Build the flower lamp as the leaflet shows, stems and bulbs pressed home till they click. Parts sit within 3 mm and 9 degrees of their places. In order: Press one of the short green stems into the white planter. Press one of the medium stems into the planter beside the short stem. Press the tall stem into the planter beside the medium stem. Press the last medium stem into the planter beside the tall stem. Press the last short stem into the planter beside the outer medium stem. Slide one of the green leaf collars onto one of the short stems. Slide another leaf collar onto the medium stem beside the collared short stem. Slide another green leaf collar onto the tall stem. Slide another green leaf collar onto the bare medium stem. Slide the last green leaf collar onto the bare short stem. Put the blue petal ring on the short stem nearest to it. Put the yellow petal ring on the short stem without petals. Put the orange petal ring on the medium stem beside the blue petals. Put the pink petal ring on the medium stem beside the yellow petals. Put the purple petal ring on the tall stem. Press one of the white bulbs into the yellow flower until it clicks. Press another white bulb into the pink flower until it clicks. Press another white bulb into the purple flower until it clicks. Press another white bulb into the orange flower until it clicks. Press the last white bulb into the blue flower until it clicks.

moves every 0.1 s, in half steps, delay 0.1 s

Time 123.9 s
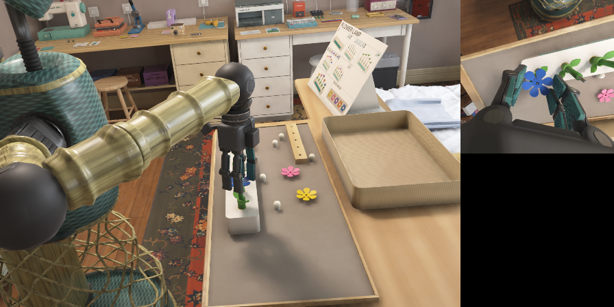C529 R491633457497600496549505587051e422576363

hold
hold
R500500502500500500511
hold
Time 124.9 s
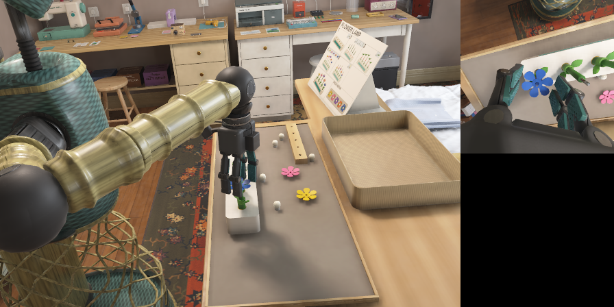C529 R491634457497600496549505587062e422577363

R545452525502508498500
R575484540502510498500e558478544
R590520547502510498500e571490550
R590544547502510498500e573502550
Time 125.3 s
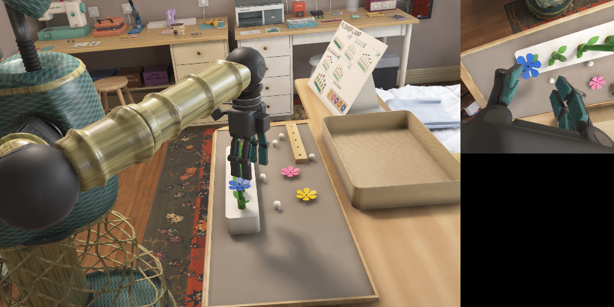C529 R501625462498600497554504584065e429571369

R584552544501508496500
R584554544501508496500
R582558544503508496503
R577564539503506496500
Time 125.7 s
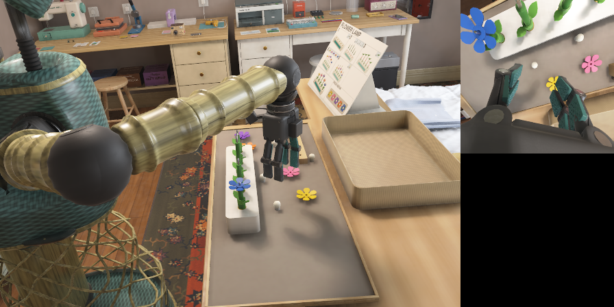C529 R520635472498600498559503581065e444572381

R558564530503506496500
R539558520501506496500
R522546512501504496500
R509534506
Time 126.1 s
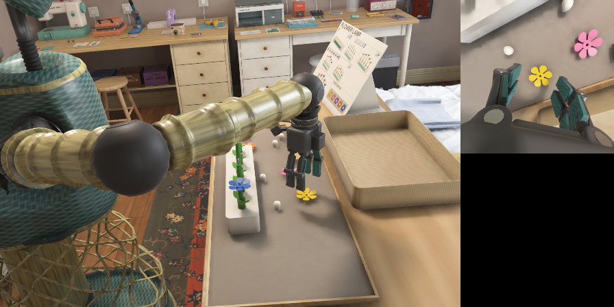C529 R533648479499600499563501578068e455575390

R502518502502502498500
hold
hold
hold
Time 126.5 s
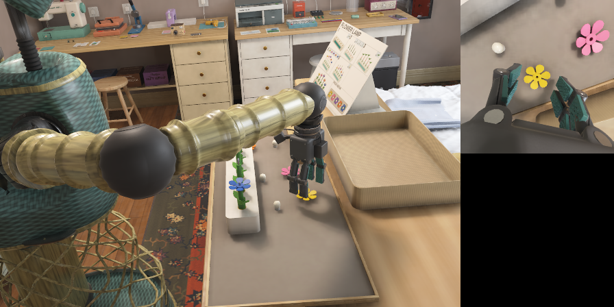C529 R534653479500600500564500577068e456577390

hold
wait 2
R498512500
R498522500498502500500
R500528502
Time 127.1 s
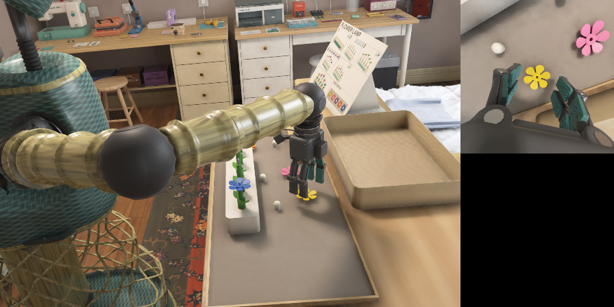C529 R534654479500600500564500577068e456578390

R500524502500500500500
R500516502
R500506500
hold
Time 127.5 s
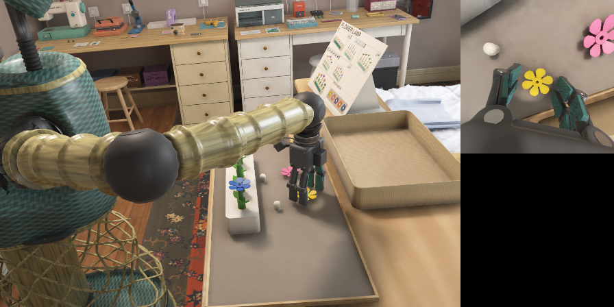C529 R534659479500600500565500576068e457580390

R500500502500500500460
R498500502500500500460
R500500500500500500460
R500498500500500500460
